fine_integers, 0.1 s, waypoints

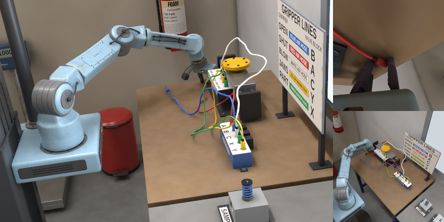R 631 460 14, 17 20 -97, -77 64 0, 36. Camera 370 -1591 870, 4 90 -43, 99 -9 -11
63102,45980,1405,-12362,26226,1632,3551

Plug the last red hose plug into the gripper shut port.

63110,46079,1241,-12339,26254,1660,0
